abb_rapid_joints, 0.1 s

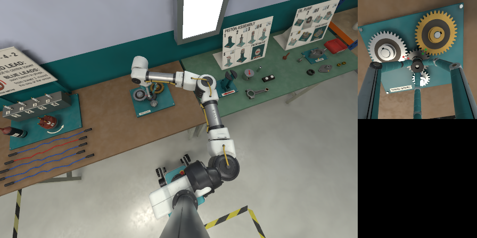R joints 98 22 -91 81 92 -90 -165, 690 -68 75, 0 0 -100, -72 -69 0, 26, tips 0 -20 198, 17 10 199, -16 10 198. Torso joints 280. Base. Camera 114 -29 958, 32 -15 -93, -43 -90 0
MoveAbsJ [98.2,22.4,-91.0,81.5,91.9,-90.4,-164.6], vmax, fine, tool0;
g_MoveTo 25.8;
Set_thumb [0.0,-19.7,198.0];
Set_index [16.8,10.1,198.7];
Set_middle [-15.9,9.6,198.1];
Set_torso [280.1];
Set_base [0.0,0.0,0.0];

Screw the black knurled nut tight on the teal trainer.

MoveAbsJ [98.0,22.2,-90.6,81.3,91.8,-90.8,-140.1], vmax, fine, tool0;
g_MoveTo 10.8;
Set_thumb [0.0,-6.7,194.0];
Set_index [-1.2,-0.9,191.7];
Set_middle [-0.9,0.6,192.1];
